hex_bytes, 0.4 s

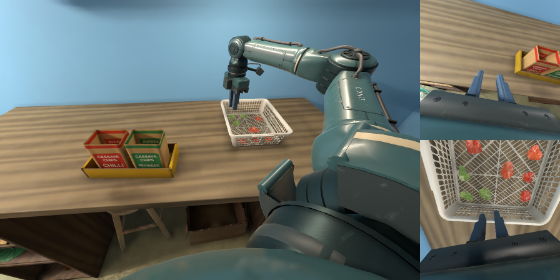R 95 304 582, -2 100 0, 36 1 -93, 19. L -522 234 192, -2 69 72, 100 0 4, 30. Base. Head -41 40. Camera 411, 0 64 77, 100 0 0

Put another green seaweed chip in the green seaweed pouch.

800800800800800800E21800800800800800800BAE800800800800800
